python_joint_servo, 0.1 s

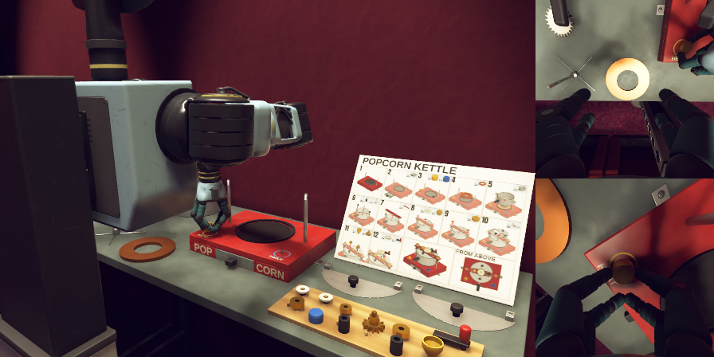R joints 86 -5 -106 79 89 -74 115, 394 106 897, 0 0 -100, 86 -50 0, 24, tips 19 -21 131, 19 19 131, -19 6 127, -19 -6 127. L joints 91 85 -80 139 -82 97 -36, 323 280 1053, 0 0 -100, -1 -100 0, 85, tips 19 51 131, 19 -51 131, -19 -50 131, -19 50 131. Torso joints 739. Base. Camera -364 -626 1301, 79 56 -25, 57 -82 -1
right.servo_j([1.504, -0.089, -1.844, 1.386, 1.556, -1.295, 2.015])
right.gripper.move(0.024)
right.move_thumb(0.019, -0.021, 0.131)
right.move_index(0.019, 0.019, 0.131)
right.move_middle(-0.019, 0.006, 0.127)
right.move_ring(-0.019, -0.006, 0.127)
left.servo_j([1.590, 1.483, -1.402, 2.422, -1.428, 1.693, -0.628])
left.gripper.move(0.085)
left.move_thumb(0.019, 0.051, 0.131)
left.move_index(0.019, -0.051, 0.131)
left.move_middle(-0.019, -0.050, 0.131)
left.move_ring(-0.019, 0.050, 0.131)
torso.move(0.739)
base.move(0.000, 0.000, 0.000)

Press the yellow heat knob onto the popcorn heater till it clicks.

right.servo_j([1.505, -0.089, -1.844, 1.387, 1.556, -1.294, 2.015])
right.gripper.move(0.009)
right.move_thumb(0.019, -0.011, 0.128)
right.move_index(0.019, 0.001, 0.124)
right.move_middle(-0.019, 0.003, 0.125)
right.move_ring(-0.019, -0.003, 0.125)
left.move_middle(-0.019, -0.051, 0.131)
left.move_ring(-0.019, 0.051, 0.131)
